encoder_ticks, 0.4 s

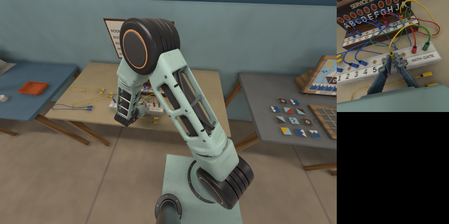R joints -46 45 20 119 74 -54 154, 424 372 69, 74 2 -67, 1 -100 -2, 13. Torso joints 404. Base. Camera -11 143 687, 54 7 -84, 13 -99 0
1529,2564,2278,3400,2893,1435,3795,13,404,0,0,2048

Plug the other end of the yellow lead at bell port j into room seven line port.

1535,2562,2280,3401,2893,1446,3795,23,404,0,0,2048
